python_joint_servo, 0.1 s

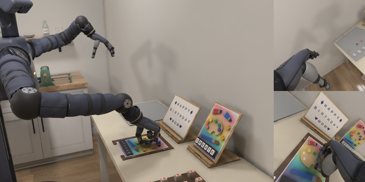R joints 42 74 -55 93 65 -44 20, 551 -454 5, 0 0 -100, 100 4 0, 2, tips 18 34 107, 18 57 108, 7 45 63, -10 43 56, -22 41 51. L joints 98 49 -71 120 72 -96 67, 498 168 280, 0 0 -100, -100 0 0, 96, tips 15 12 123, 21 -106 124, 4 -106 125, -13 -107 122, -28 -104 102. Torso joints 633. Camera 254 -1282 495, 28 91 -29, 95 -30 -4
right.servo_j([0.731, 1.292, -0.954, 1.621, 1.135, -0.763, 0.351])
right.gripper.move(0.002)
right.move_thumb(0.018, 0.034, 0.107)
right.move_index(0.018, 0.057, 0.108)
right.move_middle(0.007, 0.045, 0.063)
right.move_ring(-0.010, 0.043, 0.056)
right.move_little(-0.022, 0.041, 0.051)
left.servo_j([1.705, 0.848, -1.241, 2.092, 1.251, -1.677, 1.171])
left.gripper.move(0.096)
left.move_thumb(0.015, 0.012, 0.123)
left.move_index(0.021, -0.106, 0.124)
left.move_middle(0.004, -0.106, 0.125)
left.move_ring(-0.013, -0.107, 0.122)
left.move_little(-0.028, -0.104, 0.102)
torso.move(0.633)

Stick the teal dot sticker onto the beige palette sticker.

right.servo_j([0.731, 1.292, -0.954, 1.622, 1.134, -0.763, 0.352])
right.gripper.move(0.000)
right.move_thumb(0.018, 0.037, 0.105)
right.move_index(0.019, 0.054, 0.106)
right.move_middle(0.007, 0.044, 0.063)
right.move_ring(-0.011, 0.043, 0.055)
right.move_little(-0.021, 0.041, 0.052)
